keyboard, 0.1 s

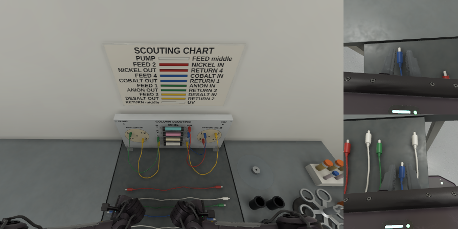R 174 806 104, 67 74 4, 6 0 -100, 19. L -276 805 129, -66 74 11, 16 -1 99, 19. Base. Head 0 48. Camera 852, 0 74 67, 100 0 0

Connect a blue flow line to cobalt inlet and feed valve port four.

R> f6 e2 L> f7 q2
